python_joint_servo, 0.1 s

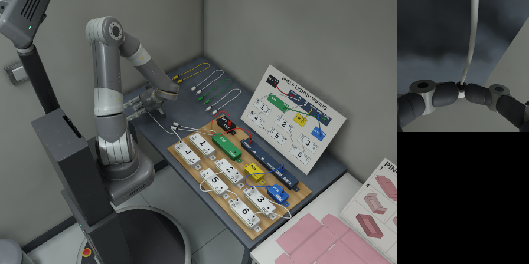R joints -62 38 -39 133 -66 -72 -32, 361 342 874, -14 63 -76, -99 -4 15, 6, tips 0 -17 158, 30 94 177, 0 12 161, -30 94 176. Torso joints 753. Base. Camera -218 -824 2187, 40 51 -76, 78 -62 0
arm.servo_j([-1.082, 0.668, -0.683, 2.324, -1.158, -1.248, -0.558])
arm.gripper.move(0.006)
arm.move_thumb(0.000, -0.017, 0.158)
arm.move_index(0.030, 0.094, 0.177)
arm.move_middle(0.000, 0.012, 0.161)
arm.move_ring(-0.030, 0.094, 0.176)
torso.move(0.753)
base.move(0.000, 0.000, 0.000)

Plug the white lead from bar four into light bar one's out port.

arm.servo_j([-1.059, 0.661, -0.702, 2.311, -1.229, -1.269, -0.439])
arm.gripper.move(0.000)
arm.move_thumb(0.000, -0.009, 0.153)
arm.move_middle(0.000, -0.001, 0.153)
